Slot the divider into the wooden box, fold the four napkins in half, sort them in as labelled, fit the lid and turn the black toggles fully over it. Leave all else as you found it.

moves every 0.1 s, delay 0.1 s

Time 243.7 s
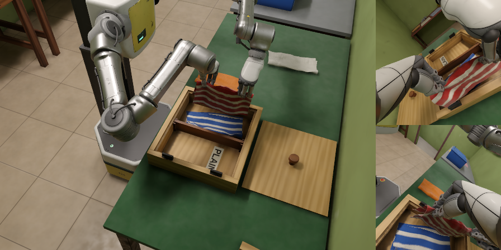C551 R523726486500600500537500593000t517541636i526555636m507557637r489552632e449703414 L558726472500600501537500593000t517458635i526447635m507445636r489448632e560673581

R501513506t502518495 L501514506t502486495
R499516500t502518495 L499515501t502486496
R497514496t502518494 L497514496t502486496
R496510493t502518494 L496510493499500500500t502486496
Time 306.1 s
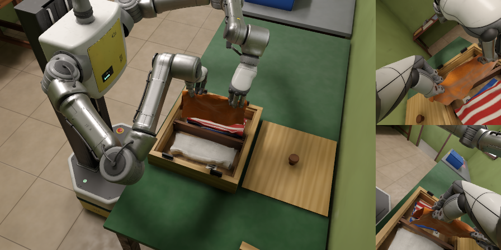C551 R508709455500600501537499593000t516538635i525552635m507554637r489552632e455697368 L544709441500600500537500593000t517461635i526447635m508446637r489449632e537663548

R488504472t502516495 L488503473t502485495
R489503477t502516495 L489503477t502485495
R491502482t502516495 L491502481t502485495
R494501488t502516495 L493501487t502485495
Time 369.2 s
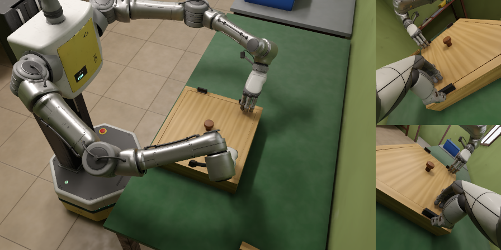C551 R534745396502600505537495593035t514522635i525573635m506574635r489575631e440703378 L565745473498600495537505593036t514479635i525427636m507426635r489426632e512687553

Rt502509499 Lt502490499
R500500503t502510499 Lt502488499
Rt502512498 Lt502486498
Rt502513498 Lt503485498
Rt503514498 Lt503484497
R500499504t503515497 L497500497t503483497
R500499505t503516497 L497500496t503482497
R501499506t503517497 L496499494t503481496
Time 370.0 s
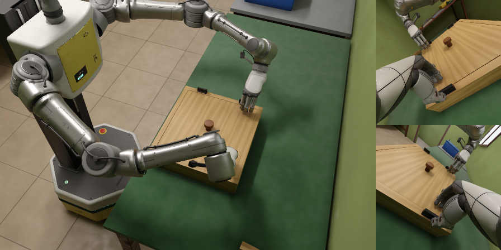C551 R534745396503600506537494593036t514522635i525573635m506574635r489575631e440703378 L565745474498600494537506593036t514478635i525427636m507426635r489426632e512688554

R502499508t503519497 L495499492499501501500t504480496
R502499508t504520496 Lt504478496
R502500508t504523496 L496499493t504476495
Rt504525495 Lt503486496
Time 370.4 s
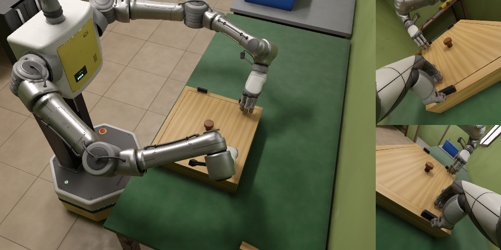C551 R534745397503600505537494593038t513519635i525573635m506574635r489575631e440703378 L564745472497600494537507593027t515470634i525427636m507426635r489426632e512688552

Rt505525495 L499499501t501496499
Rt505526494 Lt500502501
Rt505527494 Lt499505502
Rt505528493 L499500502t498510503
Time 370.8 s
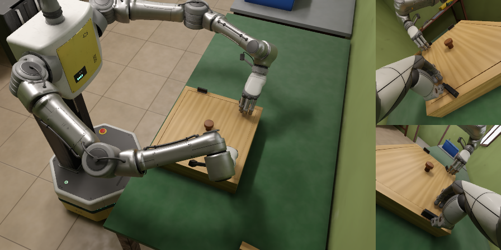C551 R534745396503600505538494592036t514521635i525573635m506574635r489575631e440703378 L564745470497600493538507592015t518457631i525427636m507426635r489426632e512688552

Rt505529493 Lt498512503
Rt506530492 Lt498510502
R502499509t506531492
R502499510t506531492
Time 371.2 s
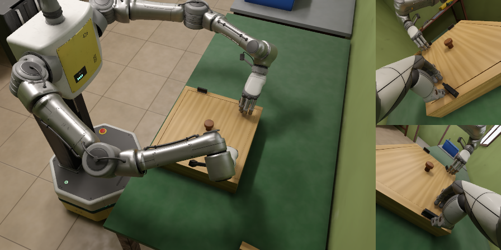C551 R534745396503600505538494593035t514522635i525573635m506574635r489575631e440703378 L564745470497600493537507592027t515470634i525427636m507426635r489426632e512688552

R502499512t506531491
R502499513t506531491
R501499513
R501499513t506531491
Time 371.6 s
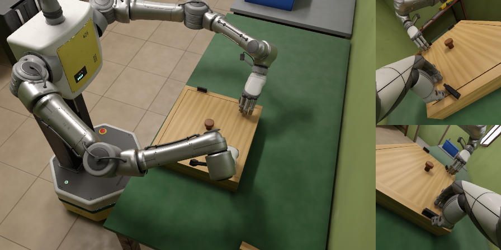C551 R535745397503600505537494593033t514524634i525573635m506574635r489575631e441703379 L564745470497600493537507592029t515472635i525427636m507426635r489426632e512688552

hold
hold
hold
hold
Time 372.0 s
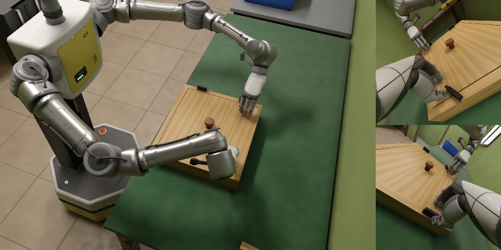C551 R535745398503600505537494593031t515527634i525573635m506574635r489575631e441703379 L564745471497600493537507592029t515472635i525427636m507426635r489426632e512688552

R500498509
hold
hold
Rt505524492
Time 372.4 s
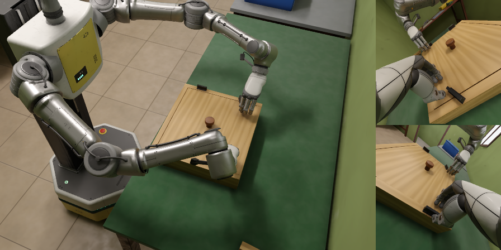C551 R535746398503600505537494593027t515531634i525573635m506574635r489575631e441704379 L564745471497600493537507592029t515472635i525427636m507426635r489426632e512688552

Rt504522492
hold
Rt504521493
Rt504520493 L498499503
Rt504519494 L496499503
L495499503
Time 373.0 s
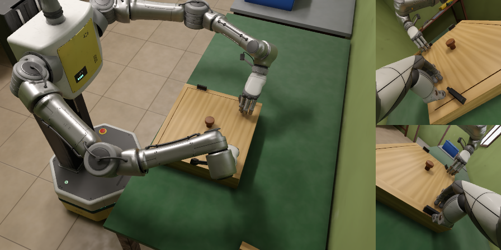C551 R535746398503600506537494593026t516532633i525573635m506574635r489575631e441704379 L564745471497600493537507592029t515472635i525427636m507426635r489426632e512688553

Rt503518494 L493499504
Rt503517495 L492499504
L491498505
Rt503516495 L491499504
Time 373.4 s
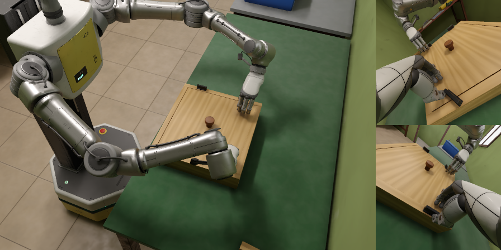C551 R535746399503600506537494593026t515531634i525573635m506574635r489575631e441704379 L562745471497600494537507592030t515472635i525427636m507426635r489426632e512688556

L491499504
Rt503515496 L493499504
L495499503
Rt503515496 L496499503
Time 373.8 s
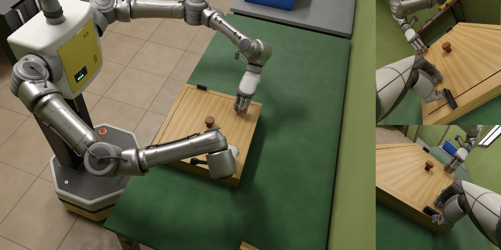C551 R535746399503600506537494593027t515530634i525573635m506574635r489575631e441704379 L558745472497600494537507592030t515472635i525427636m507426635r489426632e511688560

Rt503515496 Lt500500499
Rt503514496
Rt503514497
Rt502513497
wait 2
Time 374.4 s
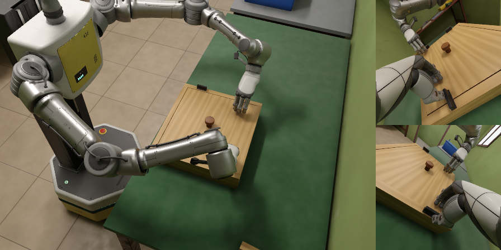C551 R535745399503600506537494593029t515529634i525573635m506574635r489575631e441704379 L558745472497600493538507592030t515472634i525427636m507426635r489426632e511688560

Rt502513497 L500498502
R499498505 L502498502
R499498503 L507497502t500500501
R498498502t502512497 L511497502499499500500
R499499502 L513498503498500501500
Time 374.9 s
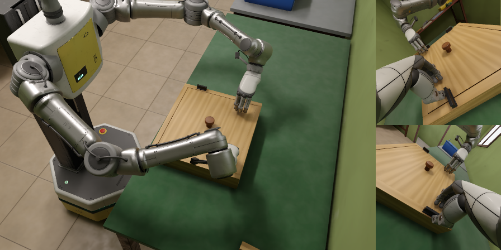C551 R535745399503600506537494593028t515529634i525573635m506574635r489575631e441704379 L560745473497600493537507592030t515472634i525427636m507426635r489426632e511688559

R499498502 L512498506497500501500
R499498502t502509498 L509496508495500501500
L507496511493500502500
Rt501507499 L507496513491500503500
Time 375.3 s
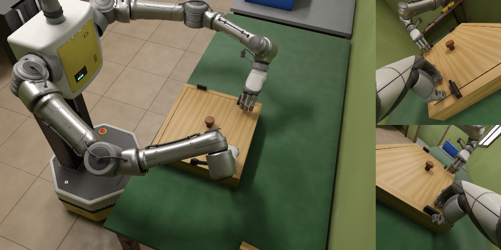C551 R535746398503600506537493593026t515532634i525573635m506574635r489575631e441704379 L565744474495599488537513592030t515472635i525427636m507426635r489426632e511690555

Rt501506499 L506496514490500504500
Rt501505499 L505498514491500504500
R500498502t501505499 L504499513491500504500
Rt501504499 L504500513491500503500
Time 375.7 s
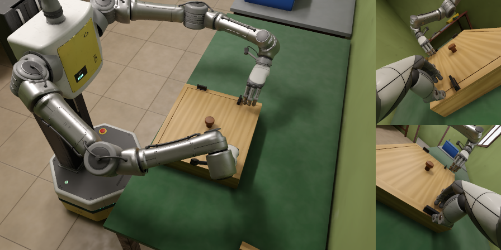C551 R535745398503600506537493593026t515531634i525573635m506574635r489575631e441704379 L568743479490596475536527589030t515472635i525427636m507426635r489426632e511693557

Rt501503499 L504503513492500503500
L502504510492500504500
Rt500502499 L500505507491500504500
R500499502 L500507505491500503500
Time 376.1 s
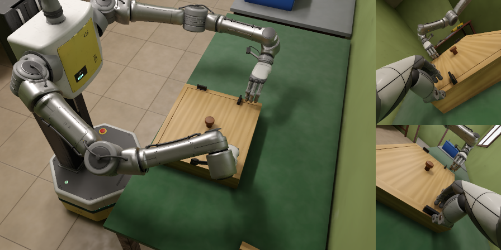C551 R535745398503600506537493593027t515530634i525573635m506574635r489575631e441703379 L571744484485591463534540585030t515472635i525427636m507426635r489426632e511696555

Rt500501500 L498509502492500503500e498497457
R500498503 L494508498495500502500e499498465
R500498503 L492504496498500501500e499502484
R500499504t500502500 L493500497e500507502
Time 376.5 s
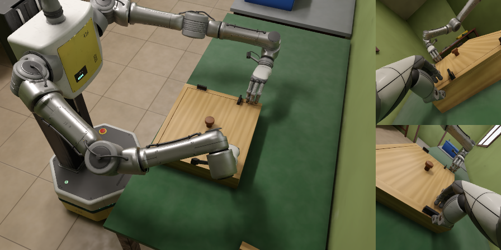C551 R536745399503600506537493593029t515528634i525573635m506574635r489575631e442703379 L571748484481585452532552579030t515472635i525427636m507426635r489426632e510696543

L493499497500500500500e499509508
R499499503
hold
Rt501505499
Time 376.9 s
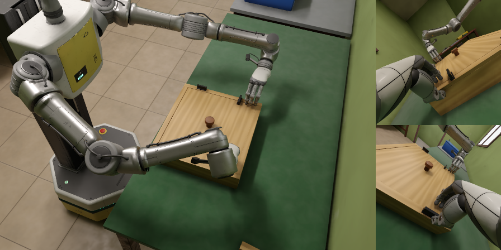C551 R536745400503600506537493593032t514526635i525573635m506574635r489575631e442703380 L571748482480585452532552579030t515473635i525427636m507426635r489426632e510699545

hold
Rt501505499 Lt500500499
Rt501506499
Lt500499499
Lt500499500
hold
R499499503t501506499
R500499503t501507499 L495498500
R500499504 L494498499
R500499506 L494498499
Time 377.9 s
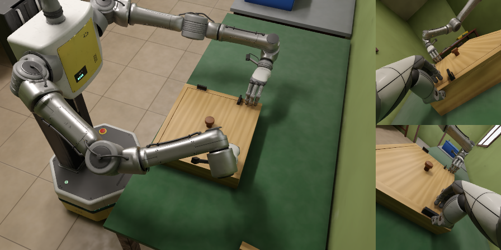C551 R536745400503600506537493593032t514526635i525573635m506574635r489575631e442703380 L571748482480585451532552579031t515473634i525427636m507426635r489426632e510699545

R501499507
R501500507t502510498 L495499498
R501500508t502512498 L494499497t501497500
R501500508t503514498 L494499497t501496500
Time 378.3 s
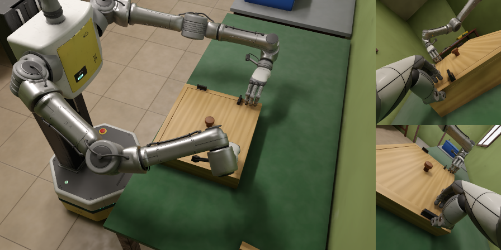C551 R536745401503600506537494593036t514521635i525573635m506574635r489575631e442703380 L570748481480585452532552579033t514476634i525427636m507426635r489426632e510700546

R502500509t503517497 L495500497t501493500
R502500509t503519497 L495500497
R501500509t504522496 L494500496t502491499
R501500509t504525496 Lt502489499
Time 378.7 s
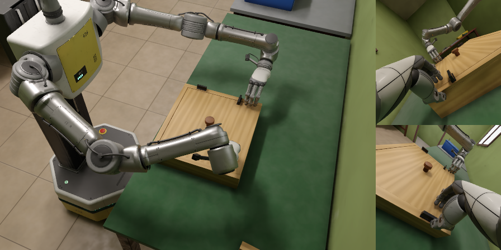C551 R537745402503600505538494593041t513517635i525573635m506574635r489575631e443704381 L570748481481586452532552579036t514478635i525427636m507426635r489426632e510700547

Rt505528495 Lt502488498
R502500508t505530495 Lt502486498
R500500503 Lt503486498
Rt500499501 Lt502487498
